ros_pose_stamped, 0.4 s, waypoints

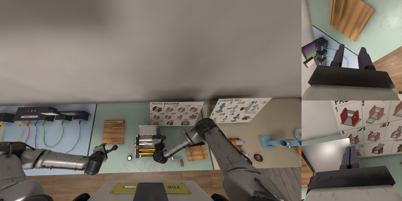R 277 -55 1093, 92 3 -39, 3 -100 -1, 1. L 158 324 1104, 35 17 -92, -89 -25 -39, 40. Base. Head 0 69. Camera 216 0 1876, 36 0 -93, 0 -100 0
right_pose: {position: {x: 0.2769, y: -0.0554, z: 1.0925}, orientation: {x: -0.832, y: -0.010, z: -0.554, w: 0.014}}
right_gripper: {position: 0.0010}
left_pose: {position: {x: 0.1580, y: 0.3243, z: 1.1041}, orientation: {x: -0.785, y: 0.586, z: -0.094, w: 0.178}}
left_gripper: {position: 0.0396}
base: {forward: 0.0000, left: 0.0000, turn_left: 0.000}
head: {pan: 0.002, tilt: 1.200}

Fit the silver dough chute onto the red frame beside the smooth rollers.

right_pose: {position: {x: 0.2771, y: -0.0550, z: 1.0795}, orientation: {x: -0.830, y: -0.011, z: -0.558, w: 0.020}}
right_gripper: {position: 0.0001}
left_pose: {position: {x: 0.1583, y: 0.3244, z: 1.1043}, orientation: {x: -0.785, y: 0.586, z: -0.094, w: 0.178}}
head: {pan: 0.005, tilt: 1.200}
